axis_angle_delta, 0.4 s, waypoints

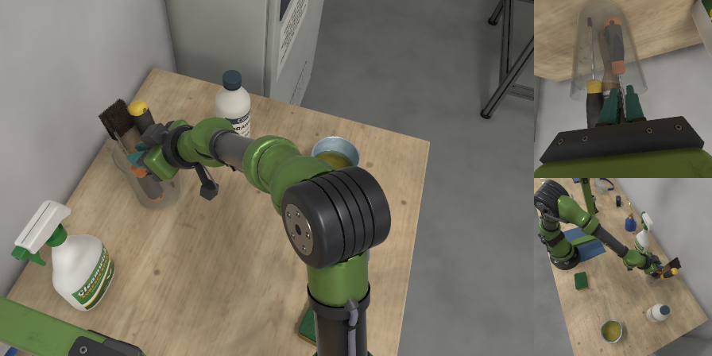R 327 434 1051, 12 74 -66, -99 15 0, 15. Camera -60 102 1732, 52 13 -85, 30 -95 4

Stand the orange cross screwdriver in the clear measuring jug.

position: -1.0 -4.6 7.0; rotation: -0.67 0.66 0.35 0.1; gripper: 5.5
